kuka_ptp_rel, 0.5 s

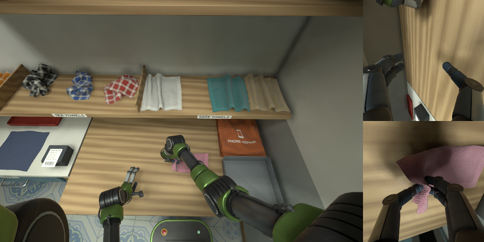R joints -31 20 52 24 -63 109, 492 39 49, 1 -26 -96, 5 -96 26, 0, tips 0 -8 142, 12 10 146, -12 10 146. L joints 15 -33 113 6 -67 -26, 370 241 137, 80 -12 -58, -58 9 -81, 78, tips 0 49 145, 12 -47 146, -12 -47 146. Torso joints 817. Base. Head 0 54. Camera 105 1 1013, 58 0 -81, 0 -100 0

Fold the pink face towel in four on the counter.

R: PTP_REL {A1 -2.53, A2 -4.38, A3 15.58, A4 -9.69, A5 -15.89, A6 -5.68}
R: GRIP(0.0)
L: PTP_REL {A1 -0.05, A2 0.03, A3 -0.03, A4 -0.02, A5 -0.01, A6 0.06}
L: GRIP(79.0)
